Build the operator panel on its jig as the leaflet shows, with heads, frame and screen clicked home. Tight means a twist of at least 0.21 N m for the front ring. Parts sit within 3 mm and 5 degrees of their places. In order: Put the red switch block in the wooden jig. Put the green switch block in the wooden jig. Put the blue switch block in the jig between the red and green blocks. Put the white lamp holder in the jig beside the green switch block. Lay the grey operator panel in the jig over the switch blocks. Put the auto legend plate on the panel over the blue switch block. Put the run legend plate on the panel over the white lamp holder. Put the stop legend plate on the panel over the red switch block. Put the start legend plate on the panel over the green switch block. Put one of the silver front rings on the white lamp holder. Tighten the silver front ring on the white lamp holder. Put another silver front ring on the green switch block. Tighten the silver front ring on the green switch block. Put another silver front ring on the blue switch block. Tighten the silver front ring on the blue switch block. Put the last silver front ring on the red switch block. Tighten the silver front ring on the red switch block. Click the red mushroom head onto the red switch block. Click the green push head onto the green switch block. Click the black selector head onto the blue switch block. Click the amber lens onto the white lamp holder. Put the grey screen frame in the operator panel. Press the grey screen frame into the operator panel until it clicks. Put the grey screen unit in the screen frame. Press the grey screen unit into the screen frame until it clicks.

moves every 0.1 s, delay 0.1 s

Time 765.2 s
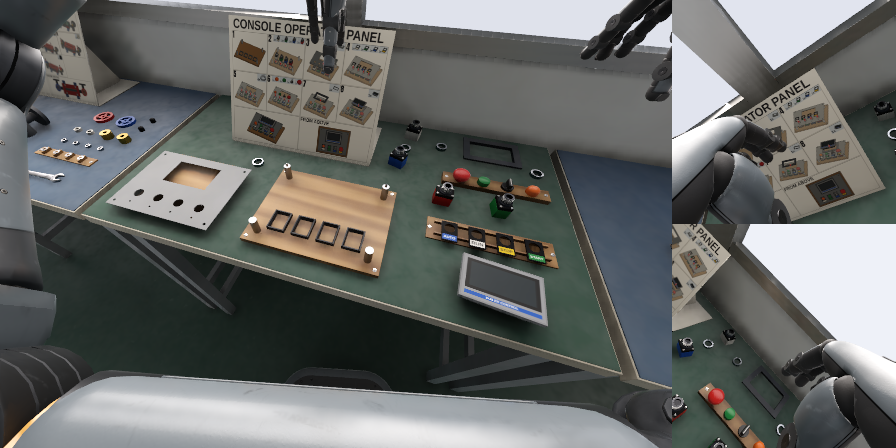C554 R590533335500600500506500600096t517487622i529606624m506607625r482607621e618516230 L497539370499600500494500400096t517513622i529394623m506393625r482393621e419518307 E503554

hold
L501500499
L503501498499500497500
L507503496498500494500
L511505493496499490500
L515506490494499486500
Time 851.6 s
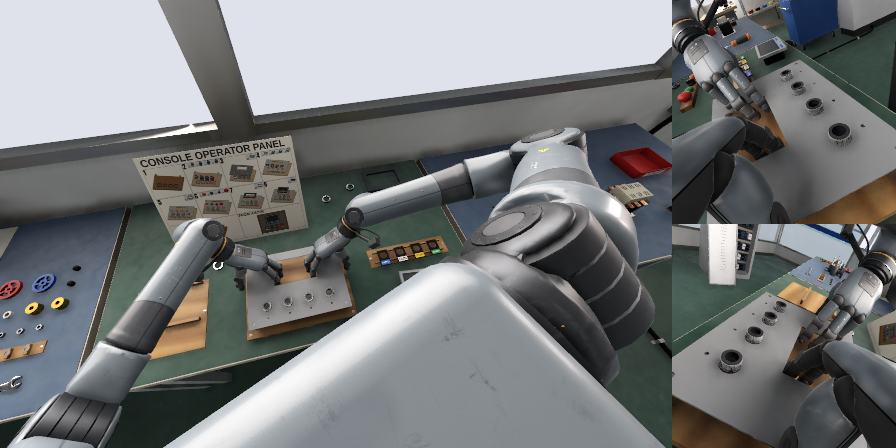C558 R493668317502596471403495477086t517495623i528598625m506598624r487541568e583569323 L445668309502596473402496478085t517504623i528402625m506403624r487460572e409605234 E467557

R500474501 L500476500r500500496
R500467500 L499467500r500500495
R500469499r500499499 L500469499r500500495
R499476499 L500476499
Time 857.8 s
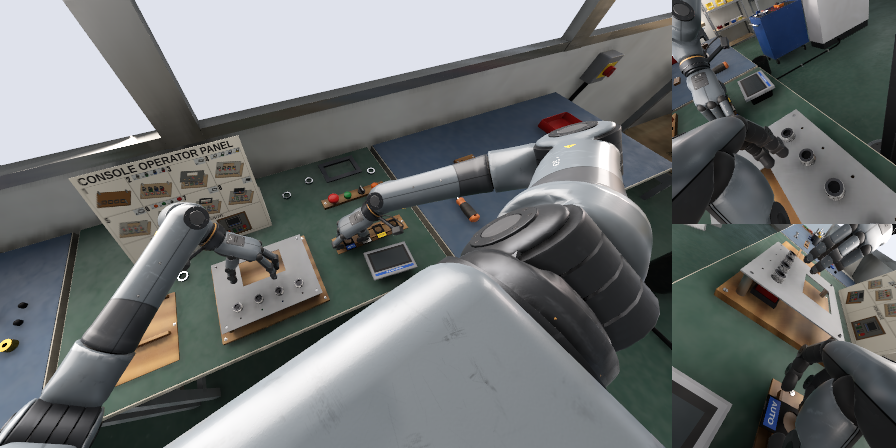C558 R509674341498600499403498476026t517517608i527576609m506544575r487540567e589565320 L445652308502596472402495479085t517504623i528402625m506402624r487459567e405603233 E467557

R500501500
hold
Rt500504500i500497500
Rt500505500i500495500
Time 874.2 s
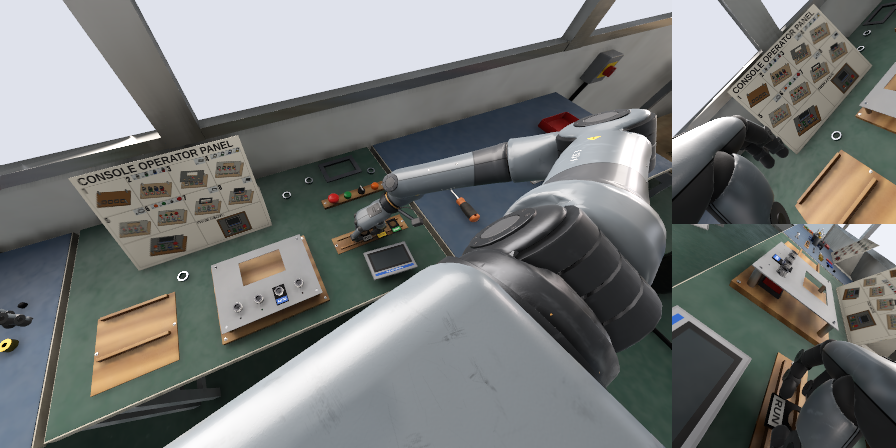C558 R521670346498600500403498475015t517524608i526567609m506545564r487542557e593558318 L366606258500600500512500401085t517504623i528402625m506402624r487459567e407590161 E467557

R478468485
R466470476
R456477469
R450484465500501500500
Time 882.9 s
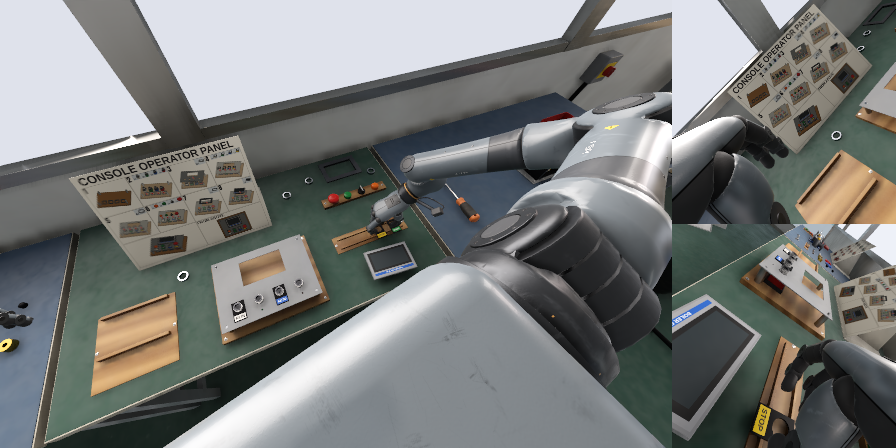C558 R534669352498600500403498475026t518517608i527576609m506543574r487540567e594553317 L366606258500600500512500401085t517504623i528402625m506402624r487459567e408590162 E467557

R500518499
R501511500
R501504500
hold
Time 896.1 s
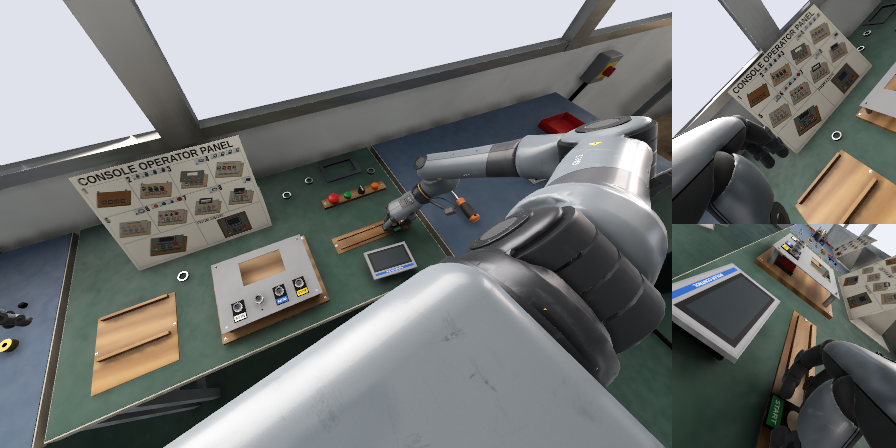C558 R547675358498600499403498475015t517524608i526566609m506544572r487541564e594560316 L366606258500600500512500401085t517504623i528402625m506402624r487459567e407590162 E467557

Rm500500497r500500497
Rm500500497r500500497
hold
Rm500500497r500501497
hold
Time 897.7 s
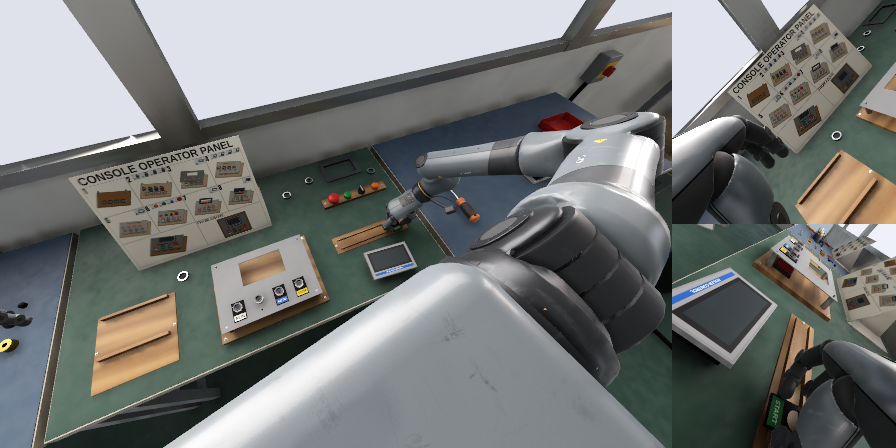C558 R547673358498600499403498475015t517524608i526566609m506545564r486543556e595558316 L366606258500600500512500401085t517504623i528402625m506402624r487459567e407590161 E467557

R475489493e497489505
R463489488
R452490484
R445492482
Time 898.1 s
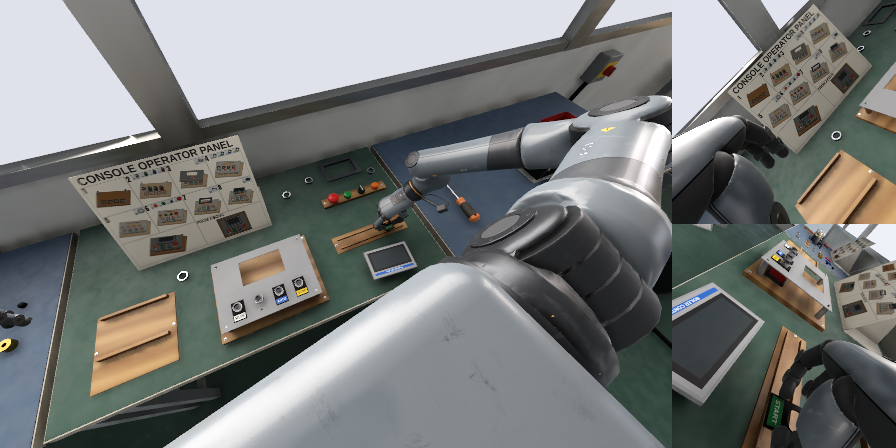C558 R539669355499600499403499475015t517524608i526566609m506545564r486543556e594554318 L366606258500600500512500401085t517504623i528402625m506402624r487459567e407590162 E467557

R442493482
R440493481501501501500
R440494480e481504516
R441494477e478506517
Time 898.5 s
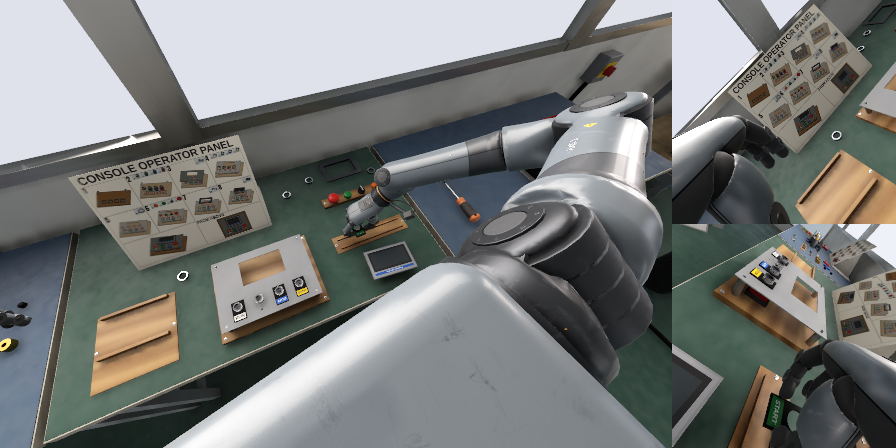C558 R512665347499600500403499475015t517524608i526566609m506545564r486543556e589555322 L366606258500600500512500401085t517504623i528402625m506402624r487459567e407589162 E467557

R442494475e479512514
R446494470e482520509
R448493466
R451493462
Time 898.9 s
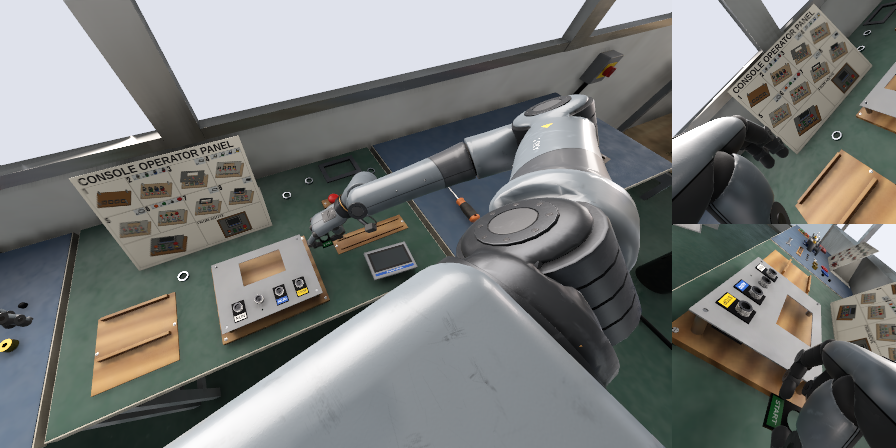C558 R487662335499600500403499475015t517524608i526566609m506545564r486543556e580561328 L366606258500600500512500401085t517504623i528402625m506402624r487459567e408590161 E467557

R455493459
R458494455
R461493452
R464494451
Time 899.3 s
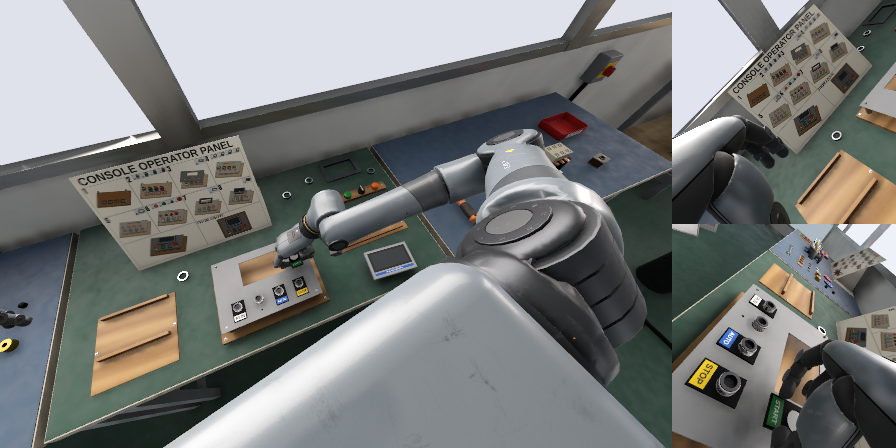C558 R466659317498600500403498475015t517524608i526566609m506545564r486543556e572576327 L366606258500600500512500401085t517504623i528402625m506402624r487459567e407590161 E467557

R466495452
R471498458
R477501467501501500500
R485506478
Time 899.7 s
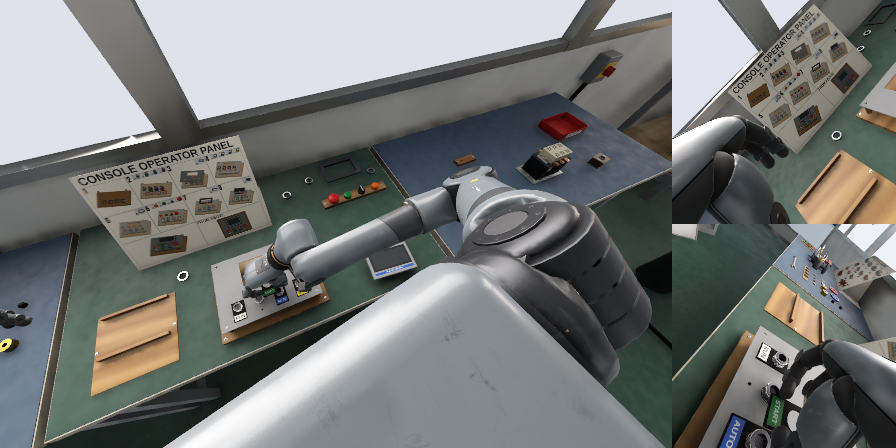C558 R452657297498600500403498476015t517524608i526566609m506545564r486543556e562591323 L366606258500600500512500401085t517504623i528402625m506402624r487459567e407590162 E467557

R492509487
R497507494
hold
hold
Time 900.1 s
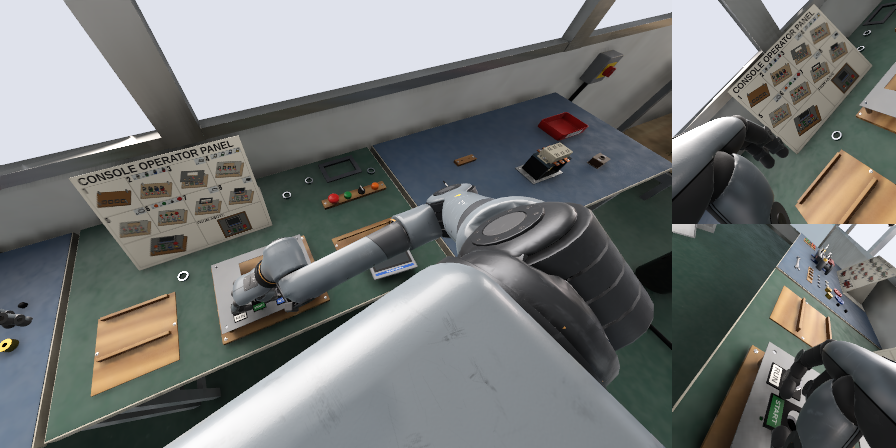C558 R447659291498600501403499477015t517524608i526566609m506545564r486543556e557597319 L366606258500600500512500401085t517504623i528402625m506402624r487459567e408590162 E467557

hold
R501502500498499501500
R502503500497499501500
R501503501
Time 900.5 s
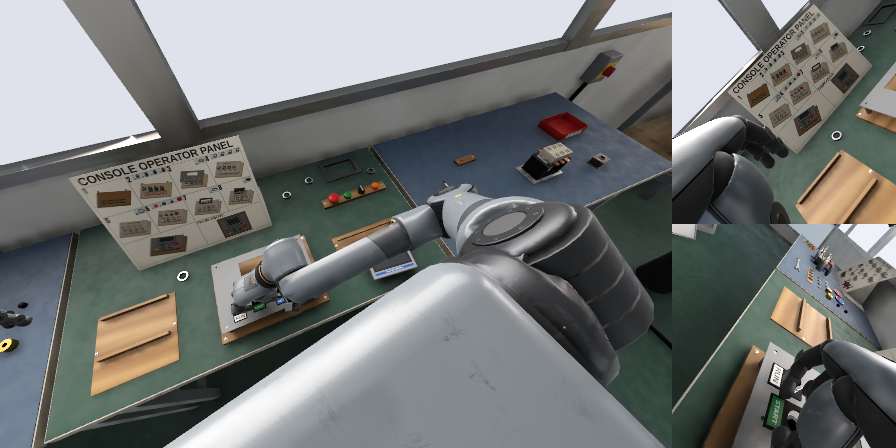C558 R447660291498600500403498476015t517524608i526566609m506545564r486543556e558597319 L366606258500600500512500401085t517504623i528402625m506402624r487459567e408590162 E467557

R500503501
hold
R499502500
R500503500
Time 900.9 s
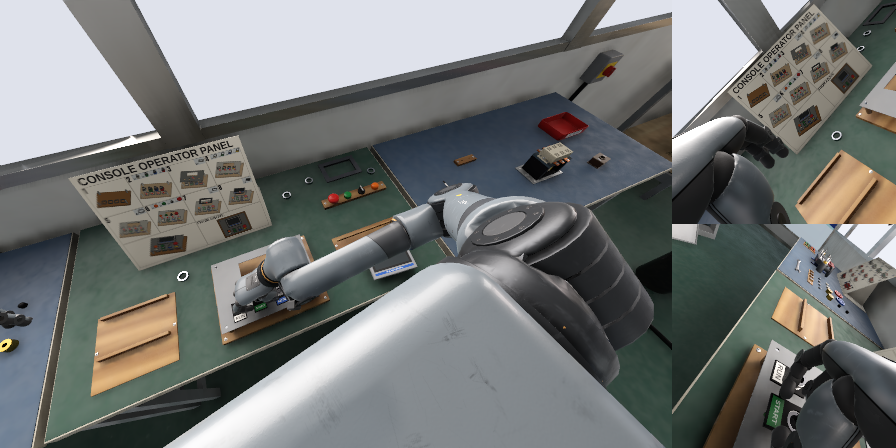C558 R448661291497600498403497476015t517524608i526566609m506545564r486543556e558597319 L366606258500600500512500401085t517504623i528402625m506402624r487459567e407590161 E467557

hold
R501501500
R500501500
hold
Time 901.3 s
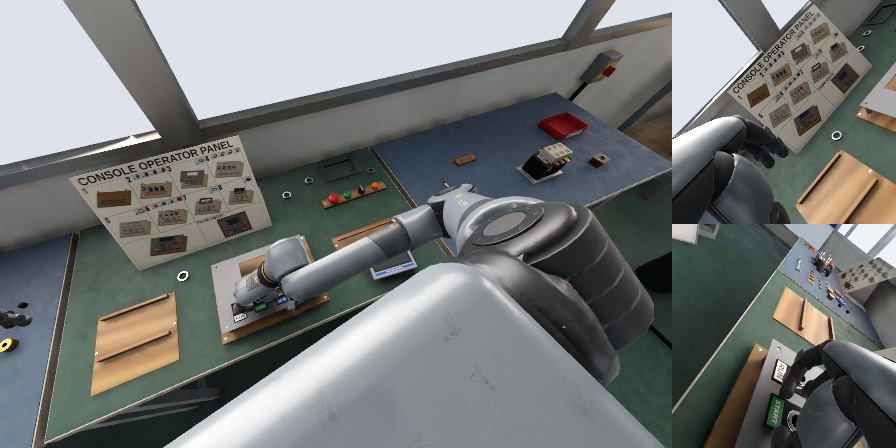C558 R448662291497600498403497476015t517524608i526566609m506545564r486543556e558597319 L366606258500600500512500401085t517504623i528402625m506402624r487459567e407590161 E467557

hold
R500501500
R500502500499501499500
R501503499
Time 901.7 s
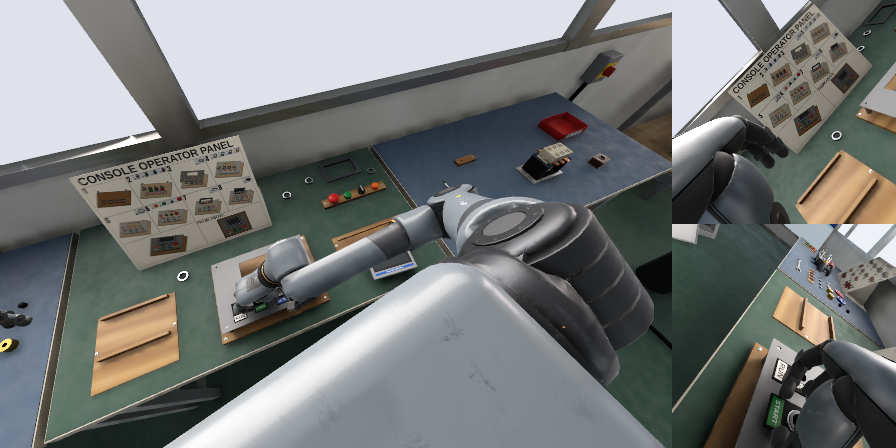C558 R447663291498600498403497476015t517524608i526566609m506545564r486543556e558598319 L366606258500600500512500401085t517504623i528402625m506402624r487459567e407590162 E467557

R500502500500500499500
R500502500
R500502500
hold
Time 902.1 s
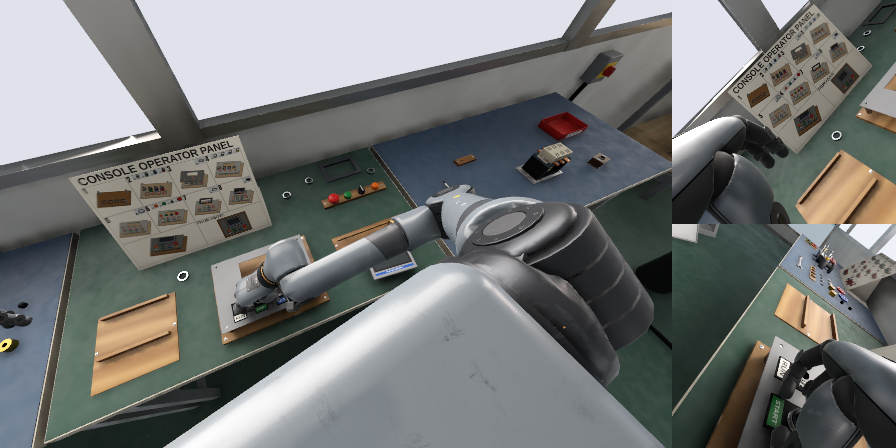C558 R447663291499600498403498476015t517524608i526566609m506545564r486543556e557598319 L366606258500600500512500401085t517504623i528402625m506402624r487459567e407590162 E467557

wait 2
Rt501502499i500497499
Rt499500500i500499500
R500499500t500499500i500501500
Rt500498500i500502500
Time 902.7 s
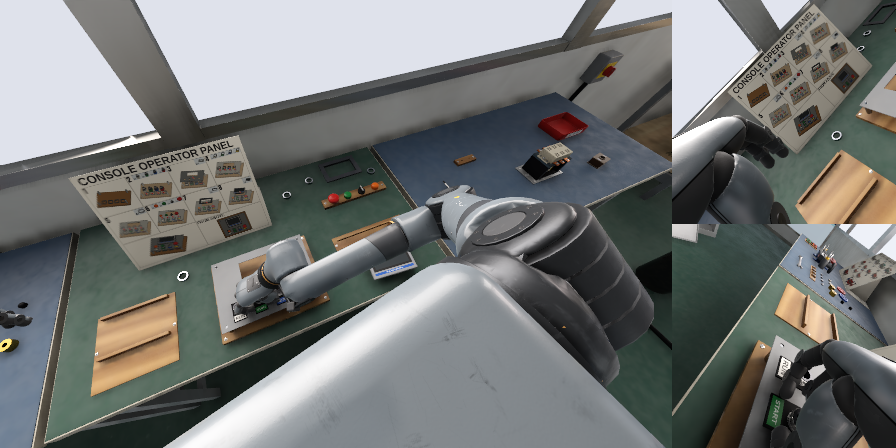C558 R448664291499600498403498476015t517524608i526567610m506545564r486543556e557598319 L366606258500600500512500401085t517504623i528402625m506402624r487459567e407590162 E467557

Rt500497500i500504500m500500501
Rt500499500m500499504r500498504
Rm500499507r500497506
Rm500499507r500498507
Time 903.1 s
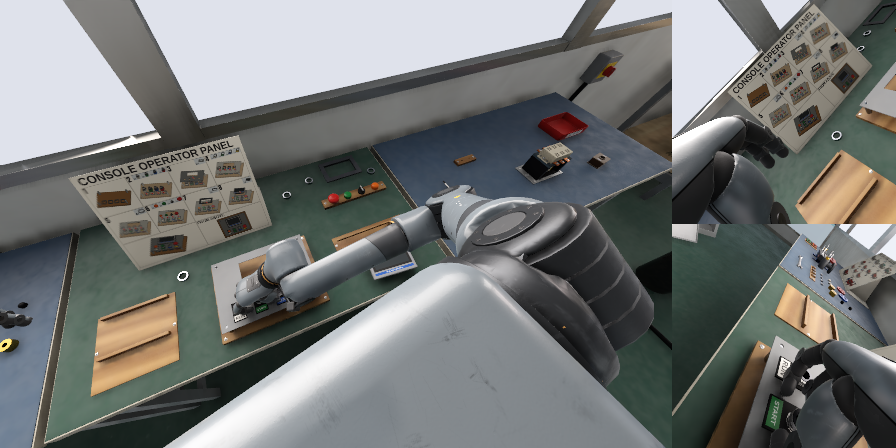C558 R448664291499600498403498476019t517521608i526570610m506544567r487541559e557598319 L366606258500600500512500401085t517504623i528402625m506402624r487459567e407590162 E467557

Rm500500506r500500506
Ri500500499
Rm500501502r500500502
Rr500500501
Rm500500501
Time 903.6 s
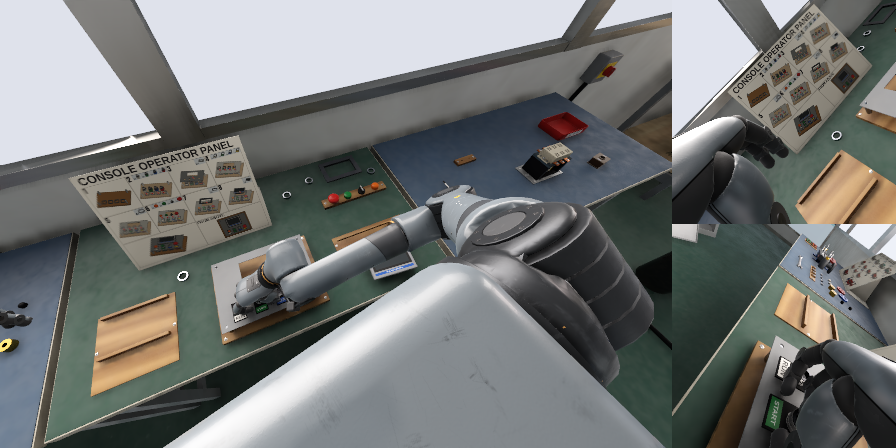C558 R448664291499600498403498476019t517522608i526570609m506544574r487540566e557598319 L366606258500600500512500401085t517504623i528402625m506402624r487459567e407590162 E467557

hold
Lt499502500i500498500m500512499
Lt499505500i500495500m500540484
Lt500507499i501494499m500547465
Lt500506498i500496499m500535455
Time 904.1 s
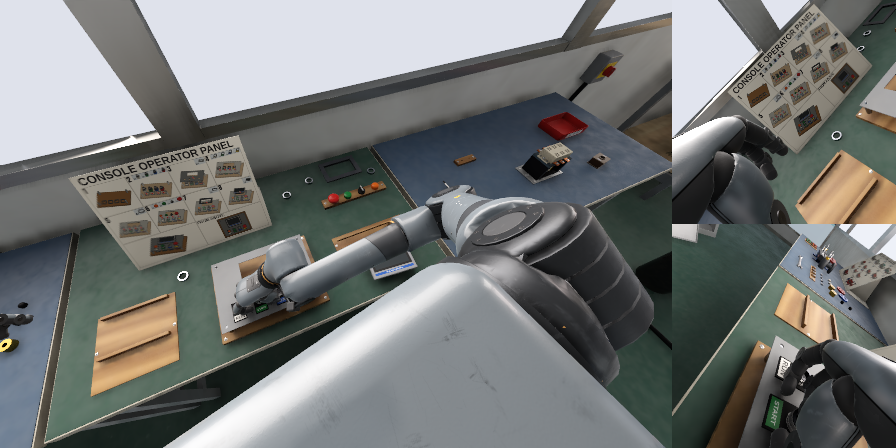C558 R448664291499600498403498476019t517522608i526570609m506544575r487540566e557598319 L366606258500600500512500401080t517507623i529399625m506421621r487459567e407590162 E467557

hold
hold
Lt500501500m500501496
hold
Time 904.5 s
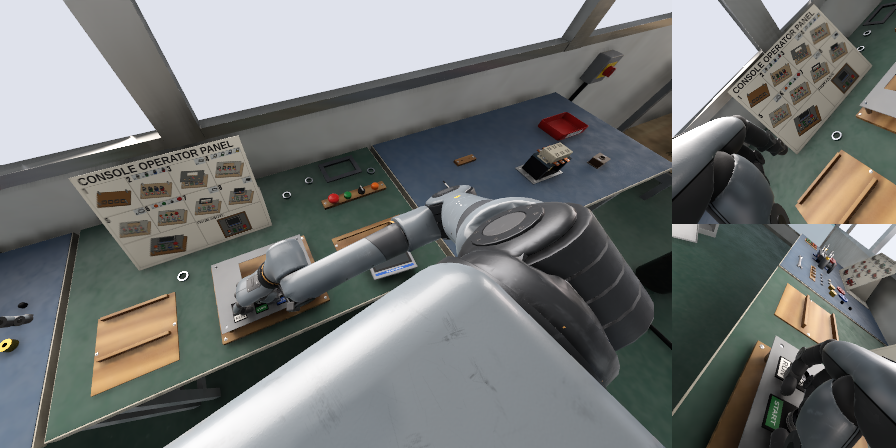C558 R448664291499600498403498476019t517522608i526570609m506544575r487540566e557598319 L366606258500600500512500401069t517513622i529398625m506456576r487459567e407590161 E467557

hold
R500494500 L502507506500496500500t500491502i500501500
R501486501 L504515514500493500500t500488502i499507500
R506479508500503500500 L506524523500489501500t500490501i499510500
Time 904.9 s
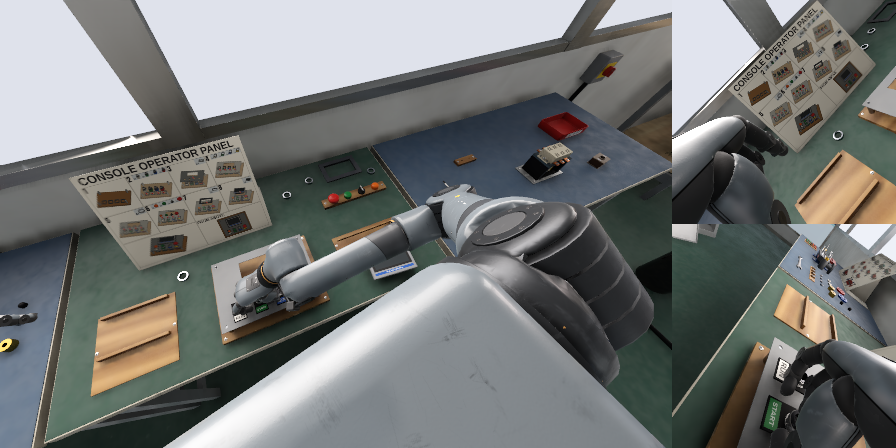C558 R448663291499600498403498476019t517522608i526570609m506544575r487540566e557598319 L366607259501600500514500401067t517511622i529399625m506456575r487459567e408590162 E467557

R513476517500506500500 L507532531500485501500t500491499i499509499
R522473528500508500500 L509539537500482501500t500490493i499509493e501520522
R529473535500509500500 L511543541500480501500t500487486i499511486e504527530
R533474540500510500500 L512545543501480501500t500489486i499511486e508530536
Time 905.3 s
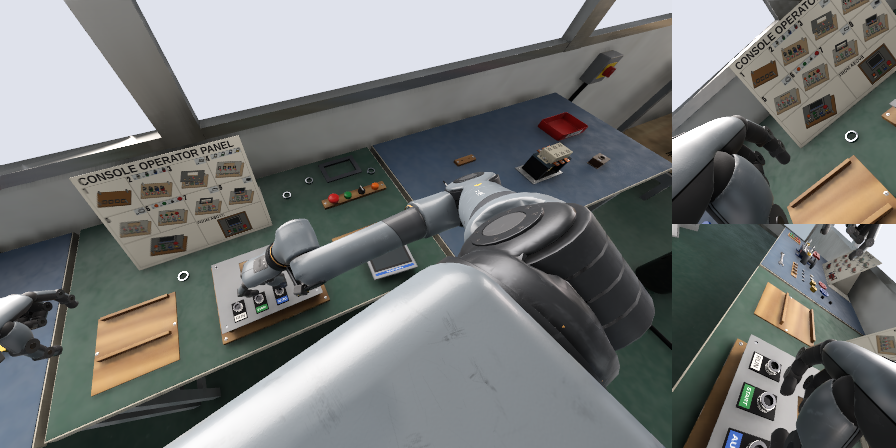C558 R455651300498600498401498486019t517522608i526570609m506544575r487540566e565592322 L370623274500600500538500408041t517493620i527415621m506456575r487459567e407595168 E467557

R534474542500511500500 L512546544501479501500t500492492i499507493
R534475542501511499500 L511545544501479501500t501496500m500500499r500500499
R534475543501511499500 L511545543501479501500t500500498i500500498m500500499r500501500
R534475543500511499500 L511546543501479502500t500499498i500501498m500500501
